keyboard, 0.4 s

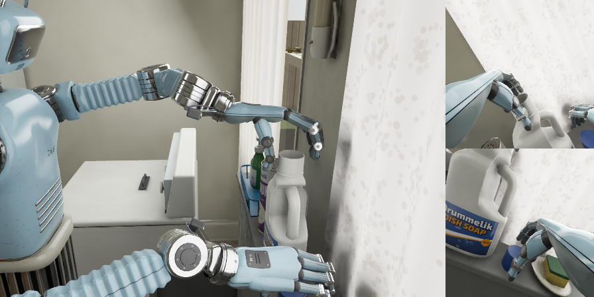R 135 473 526, 23 93 28, 97 -25 2, 86, tips 16 37 127, 25 140 128, 6 139 127, -11 139 122, -28 141 106. L 138 263 653, 28 93 -23, -95 31 9, 79, tips 16 -41 127, 25 -136 128, 6 -135 127, -11 -137 122, -28 -140 107. Camera 518, 0 35 94, 100 -1 0

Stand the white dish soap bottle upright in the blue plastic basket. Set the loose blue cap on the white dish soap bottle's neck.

R> f8 x12 thumb 0 6 1 index 0 -5 0 middle 0 -6 0 ring 0 -6 0 little 0 -5 0 L> f9 s1 x16 thumb 0 -7 0 index 0 6 0 middle 0 6 0 ring 0 6 0 little 0 4 0
